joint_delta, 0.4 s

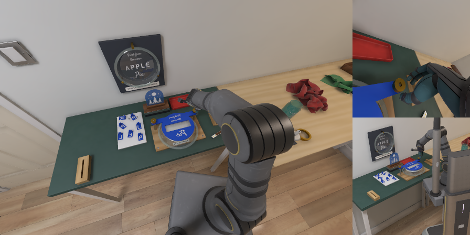R joints -37 15 -15 115 -47 34 86, 490 106 900, 0 0 -100, 89 -45 0, 31, tips 13 16 105, 20 61 105, 5 60 104. Torso joints 496. Base. Camera 12 169 1460, 59 8 -80, 13 -99 0

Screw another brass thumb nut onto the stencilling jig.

R481530525456513501478501t502501500i500501500m500503501 B500500500
